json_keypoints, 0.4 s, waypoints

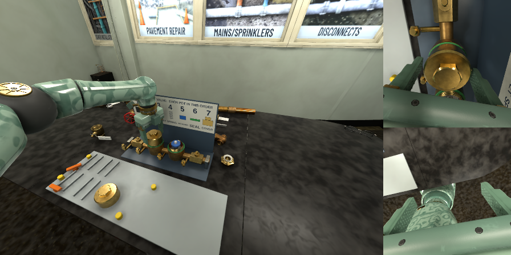R 339 -285 407, 0 -1 -100, -25 -97 0, 110. L 661 221 119, -1 1 -100, 88 -48 -1, 80. Base. Head 6 36. Camera 216 9 500, 80 8 -59, 10 -100 0
{"right": {"points": [339.1, -284.3, 527.5, 355.8, -222.1, 407.2, 322.9, -347.9, 407.8]}, "left": {"points": [662.1, 220.4, 239.0, 704.7, 197.7, 118.4, 617.3, 245.3, 119.6]}, "base": [0.0, 0.0, 0.000], "head": [0.099, 0.628]}

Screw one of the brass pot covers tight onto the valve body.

{"right": {"points": [339.0, -284.5, 527.5, 355.7, -222.3, 407.2, 322.8, -348.0, 407.8]}, "left": {"points": [662.0, 218.9, 238.4, 691.7, 195.1, 117.8, 629.9, 245.3, 119.0]}, "base": [0.1, -0.1, 0.000]}
